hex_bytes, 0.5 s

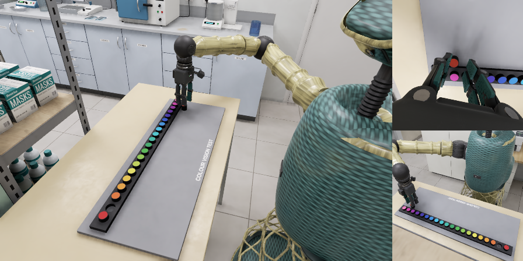R -31 551 967, 0 100 0, -45 -1 -89, 36. Camera 1486, 3 60 80, 100 -4 0

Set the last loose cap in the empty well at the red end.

7F2794847802813752AEA
